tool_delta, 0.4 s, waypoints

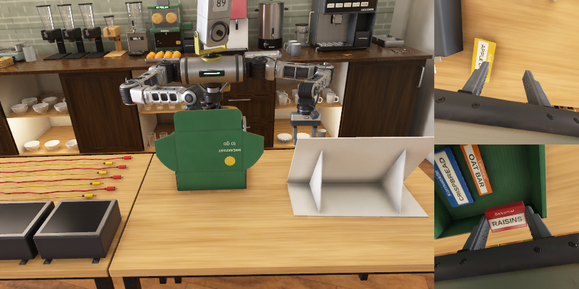R -104 582 1130, 0 100 0, -100 0 1, 59. L 324 599 1162, -1 99 -14, -100 0 9, 59. Base. Camera 702, -2 46 89, 100 4 0

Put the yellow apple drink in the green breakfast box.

R500500500500500500490 L481447500500499502500 B500500500
